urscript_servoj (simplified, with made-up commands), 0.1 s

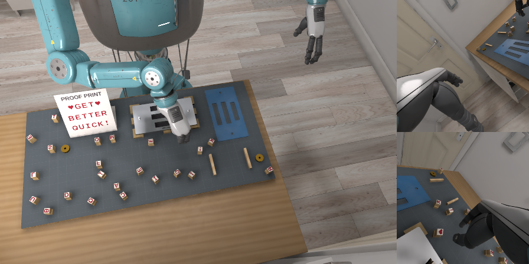R joints 51 6 -60 94 13 -85 49, 505 34 75, 0 0 -100, 97 24 0, 10, tips 15 29 124, 15 65 125, 7 43 69. L joints -23 40 56 131 65 -87 -4, 311 482 170, 0 0 -100, -100 0 0, 96, tips 15 12 123, 21 -106 124, 4 -106 125. Torso joints 295. Base. Camera 868 -30 876, -41 14 -90, 22 97 5
right: servoj([0.8818, 0.1022, -1.0548, 1.6452, 0.2225, -1.4880, 0.8545])
right: rq_move(229)
right: set_thumb([0.015, 0.029, 0.124])
right: set_index([0.015, 0.065, 0.125])
right: set_middle([0.007, 0.043, 0.069])
left: servoj([-0.4042, 0.6977, 0.9860, 2.2801, 1.1367, -1.5231, -0.0659])
left: rq_move(0)
left: set_thumb([0.015, 0.012, 0.123])
left: set_index([0.021, -0.106, 0.124])
left: set_middle([0.004, -0.106, 0.125])
set_torso([0.295])
set_base([0.000, 0.000, 0.0000])

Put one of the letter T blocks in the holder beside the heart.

right: servoj([1.0209, 0.0723, -1.0166, 1.3296, 0.4749, -1.2059, 0.4901])
right: rq_move(230)
right: set_thumb([0.015, 0.030, 0.124])
right: set_index([0.015, 0.064, 0.125])
right: set_middle([0.007, 0.043, 0.071])
left: servoj([-0.4040, 0.6980, 0.9867, 2.2791, 1.1378, -1.5233, -0.0666])
